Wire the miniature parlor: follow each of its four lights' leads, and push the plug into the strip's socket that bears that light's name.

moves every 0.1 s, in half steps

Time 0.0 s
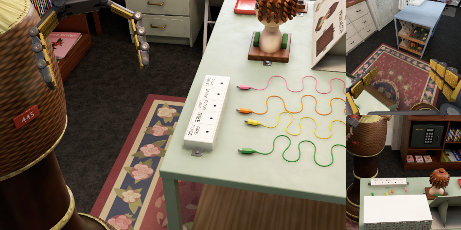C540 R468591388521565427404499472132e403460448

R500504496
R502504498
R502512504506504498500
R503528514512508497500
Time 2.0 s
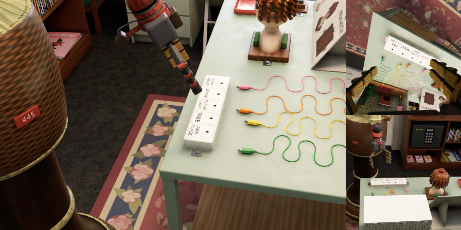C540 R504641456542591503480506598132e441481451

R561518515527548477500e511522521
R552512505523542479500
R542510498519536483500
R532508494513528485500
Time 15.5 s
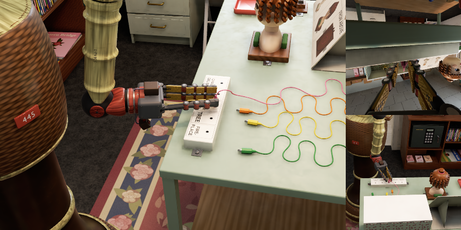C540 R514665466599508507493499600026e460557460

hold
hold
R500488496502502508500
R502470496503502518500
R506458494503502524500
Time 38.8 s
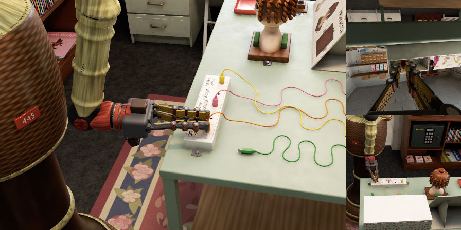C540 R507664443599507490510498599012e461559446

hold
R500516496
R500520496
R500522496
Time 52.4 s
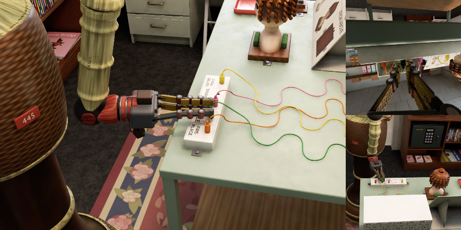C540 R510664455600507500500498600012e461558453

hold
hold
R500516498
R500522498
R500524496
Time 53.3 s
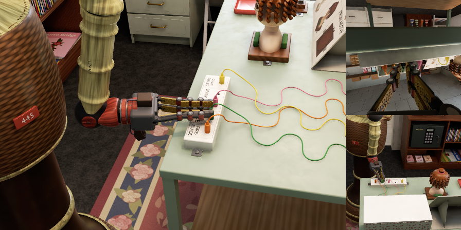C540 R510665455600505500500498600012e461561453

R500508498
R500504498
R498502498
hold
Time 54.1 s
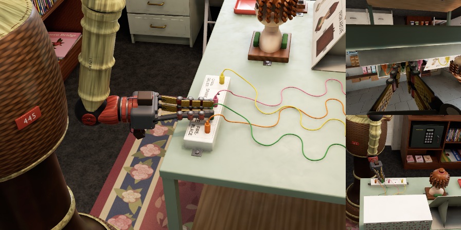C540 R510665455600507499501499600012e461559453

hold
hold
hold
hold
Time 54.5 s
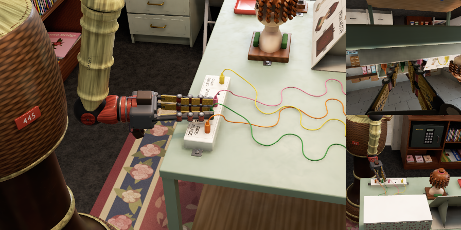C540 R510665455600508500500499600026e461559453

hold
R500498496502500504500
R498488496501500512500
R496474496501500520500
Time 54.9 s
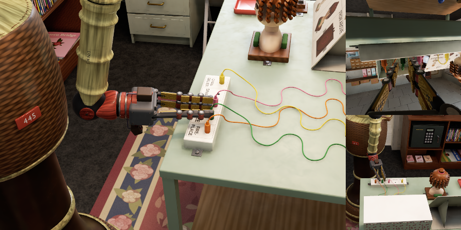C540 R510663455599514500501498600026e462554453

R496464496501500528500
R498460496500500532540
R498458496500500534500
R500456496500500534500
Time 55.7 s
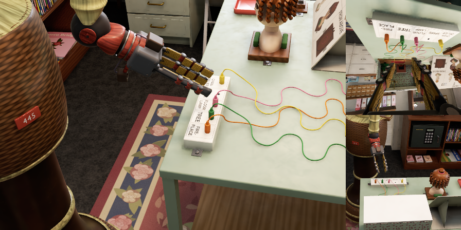C540 R509643455581558499502499600050e456502453

R506468496501500524500
R506480496501500516500
R504492498
hold
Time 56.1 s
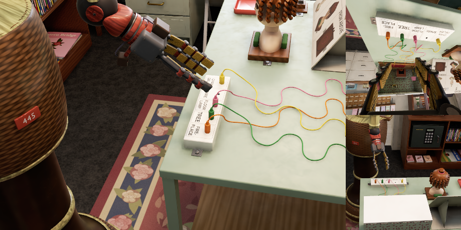C540 R510639455575566499502499600066e452491452

hold
hold
hold
hold
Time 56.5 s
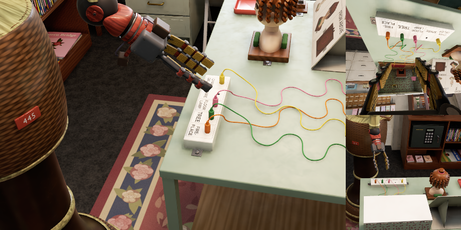C540 R510639455575566499502499600066e452491452

hold
hold
hold
hold
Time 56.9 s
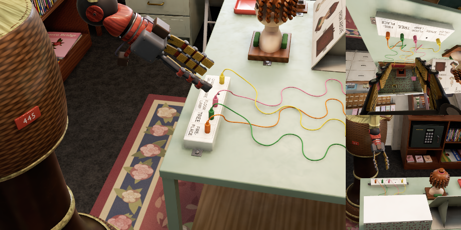C540 R510639455575566499502499600066e452491452

done
